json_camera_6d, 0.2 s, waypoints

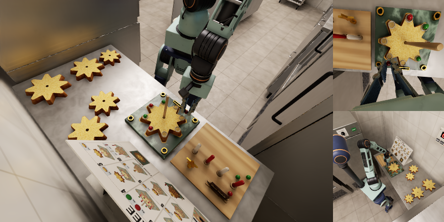R 83 -6 632, -10 57 82, -91 -39 15, 15. Base. Camera 608, 11 -55 -82
{"arm": {"position": [0.083, -0.006, 0.632], "rotation": [-0.401, 0.728, -0.555, -0.910, -0.386, 0.151], "gripper": 0.015}, "base": [0.000, 0.000, 0.000]}

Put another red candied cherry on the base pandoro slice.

{"arm": {"position": [0.061, -0.031, 0.647], "rotation": [-0.403, 0.731, -0.551, -0.909, -0.391, 0.146], "gripper": 0.014}, "base": [0.000, 0.000, 0.000]}
